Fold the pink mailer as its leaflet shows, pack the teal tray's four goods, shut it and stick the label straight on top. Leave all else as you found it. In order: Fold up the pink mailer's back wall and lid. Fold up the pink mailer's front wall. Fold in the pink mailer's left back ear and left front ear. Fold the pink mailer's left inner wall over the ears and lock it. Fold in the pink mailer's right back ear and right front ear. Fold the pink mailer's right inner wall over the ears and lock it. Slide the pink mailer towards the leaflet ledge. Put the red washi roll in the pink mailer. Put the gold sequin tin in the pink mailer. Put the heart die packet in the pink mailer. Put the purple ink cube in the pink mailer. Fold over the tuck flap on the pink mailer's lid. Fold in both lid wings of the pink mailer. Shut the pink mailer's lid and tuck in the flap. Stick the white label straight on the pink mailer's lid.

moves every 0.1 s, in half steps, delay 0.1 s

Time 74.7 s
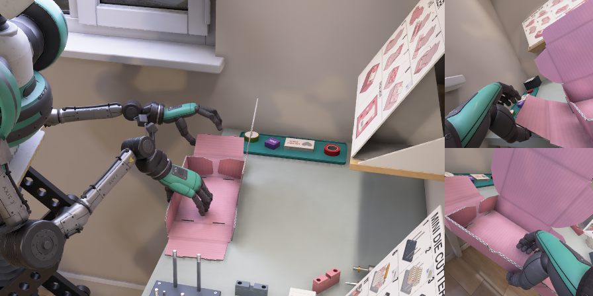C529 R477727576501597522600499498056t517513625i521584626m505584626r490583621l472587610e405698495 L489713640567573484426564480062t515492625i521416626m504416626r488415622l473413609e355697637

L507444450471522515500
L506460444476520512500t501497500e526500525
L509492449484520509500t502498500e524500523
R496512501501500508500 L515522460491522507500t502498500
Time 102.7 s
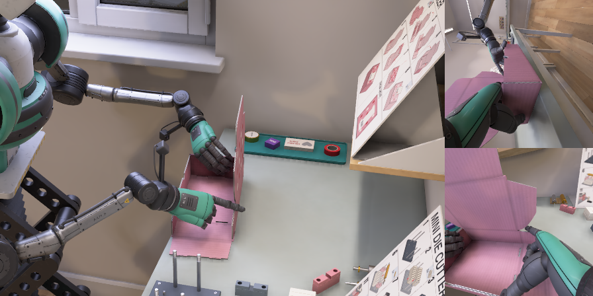C529 R487721562514572568597503477096t525461606i525638603m506534583r491531578l481532573e386701487 L499726613572566476517516597004t513463623i521445624m505444626r488442622l473439609e390687664

Li499512495l500504499
hold
hold
hold
L503500496506500499500
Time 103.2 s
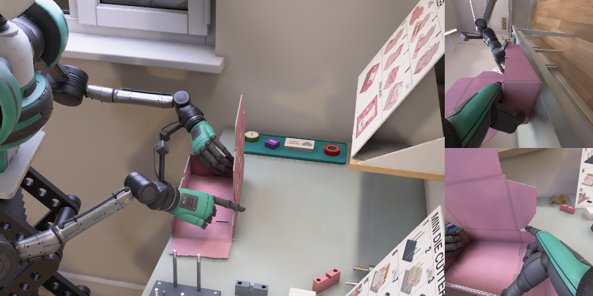C529 R487721562514572568597503477096t525461606i525638603m506534583r491531578l481532573e386701487 L499726613572565475518517597004t513463623i522446624m505444626r488442622l473439609e390688664

L505500495514500498500
L503502494519500493500
L499504496518500491500
L496508497517500487500
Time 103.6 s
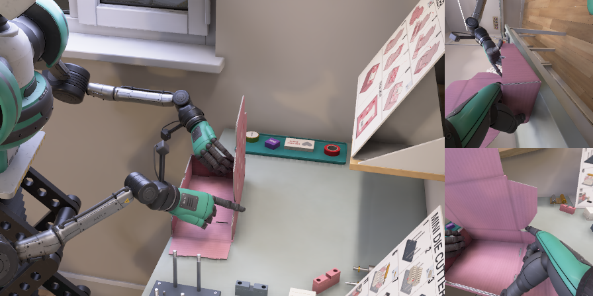C529 R487721562514572568597503477096t525461606i525638603m506534583r491531578l481532573e386701487 L500726612574565483518505598003t515463623i522445624m505444626r488443621l473442609e391686665

L496508497513500486500e488496508
L496506497508500489500
hold
hold
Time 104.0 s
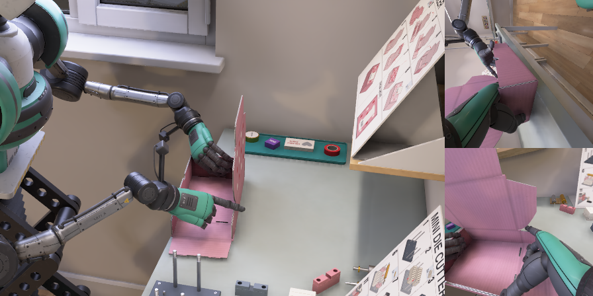C529 R487721562514572568597503477096t525461606i526638603m506534583r491531578l481532573e386701487 L499726612579561487518497598003t515463624i522445624m505445625r488445621l473443609e390685666

Ri499499501 L498514500500500498500t504470485i498512494m500509495
Ri499498502 L496520499501500496500t504473488i498510495m500508496r500503499
Ri499499501 L496526499t503476489i498509496m500507496r500502499
L496530499t503478491i499508497m500507497
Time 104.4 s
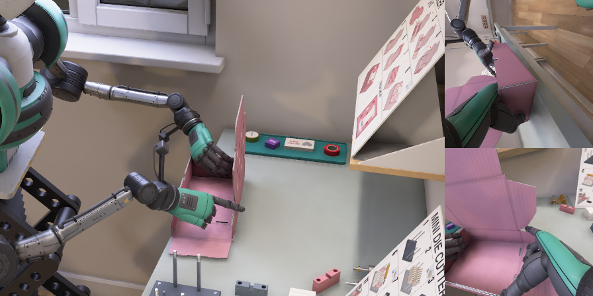C529 R487721562514572568597502477096t525461606i525638604m506534583r491531578l481532573e386701487 L499727612579560488518497598004t514463623i521444624m505445625r488445621l473443609e389686666

L498530500t503479492r500502500l500499500
Ri500499501 L498530500499502496500t504480492m500507497r500501500
Ri501500499 Lt504481493i500507498
Ri501501499 Lm500506497r500502499
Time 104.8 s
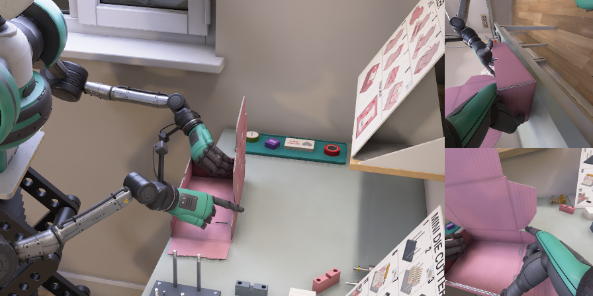C529 R487721562514572568597502477096t525461606i525637604m506534583r491531578l481532573e386701487 L499727612578561488517498598004t513463623i521444624m504444626r487444621l473442609e390686666

Ri501500500
Ri500498502 Lt504482493
Ri500500501
Ri499498502
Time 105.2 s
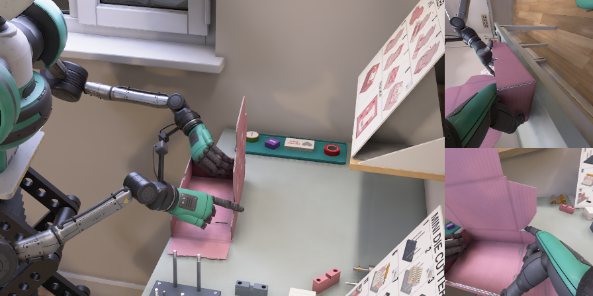C529 R487721562514572568597503477096t525461606i526636605m506534583r491531578l481532573e386701487 L499727612578562488517498598004t513464623i521444624m504444626r487444621l473442609e390686666

Ri497498502
Ri496496504
Rt499500500i495495504
Ri495496503
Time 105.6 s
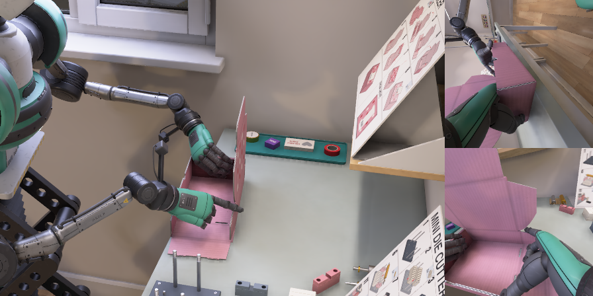C529 R487721562515572568597502477096t525461606i523634607m506534583r491531578l481532573e386701487 L499727612578562488517498598004t513464623i521444624m504444626r487444621l473442609e390686666

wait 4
R502506500500500502500
hold
hold
L498518500491504494500t504484495i499505498l499499500
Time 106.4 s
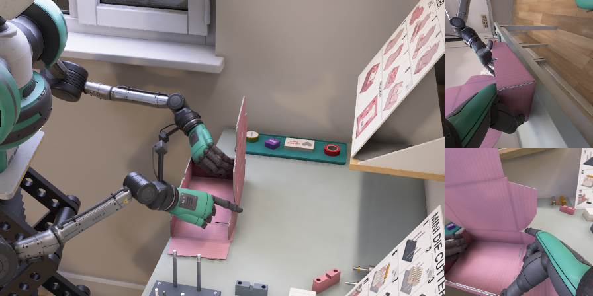C529 R487721562515572568597501477096t525461606i521633608m506534583r491531578l481532573e386701487 L499727612578562488517498598004t513464623i521444624m504444626r487444621l473442609e390686666

R504508501 L500510500487506496500t504487496i499504499m500505498r501501500
L502504500489504504500t504489497i500503499m500504498
L504498501495504515500t503490497i500501499m500503498
L506494499500502524500t503491497
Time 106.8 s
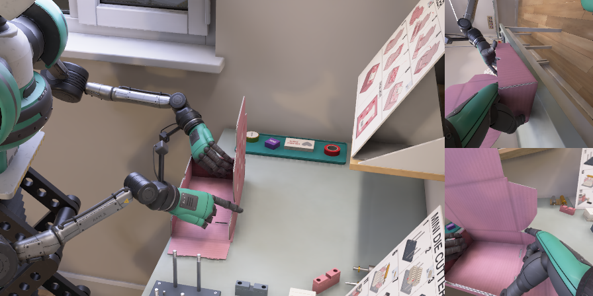C529 R487721562515572568597501478096t525461606i521633608m506534583r491531578l481532573e386701487 L499727612574566484519504598005t513465624i521444624m504444626r488444622l472441609e392685666

L506494499502502525500t503492498l500499501
L504496499501500516500i500501500m500503499
Lt502493498
Lm500502499l500501500
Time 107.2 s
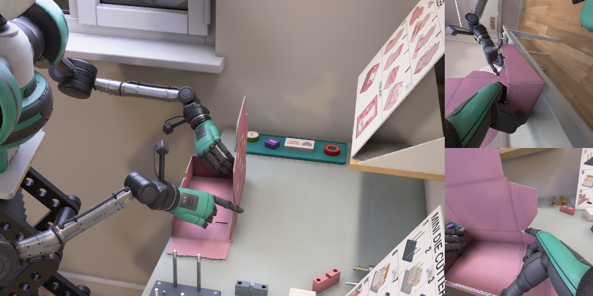C529 R488721562515572568597501477096t526461606i521633608m506534583r491531578l481532573e386701487 L500727612565574484519505598006t514465624i521444624m504444625r488444622l472440610e396684667

Li500501500
Lt501493498i501500500
Lt502488496i500503499m501504499l500502500
Lt503481493i499506498m501506498r500503499
R498508500 L500500500500502500500t503479492i499507497
R494506499500502502500 L498502500500504500500i500507497m500507497l500502499
R488506500500506502500 L496500497500504500500
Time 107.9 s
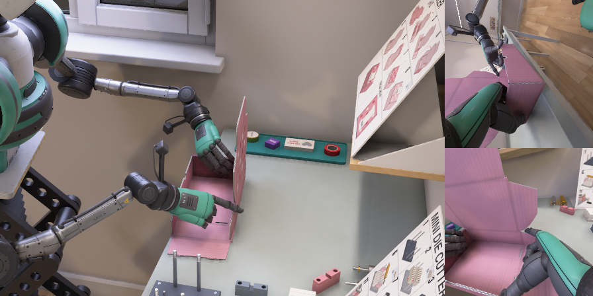C529 R487721562515572568597501477096t526461606i521633608m506534583r491531578l481532573e386701487 L500727612565574483520505598005t513464624i521445624m504445626r488444622l472443609e397684667

R482508501500508502500 L494500497500506500500
R477508502500508502500 L494500497500508502500
R478506500500508502500 L494500497500508502500r500503499l501500500
R480506500500508502500 L496500497500506500500
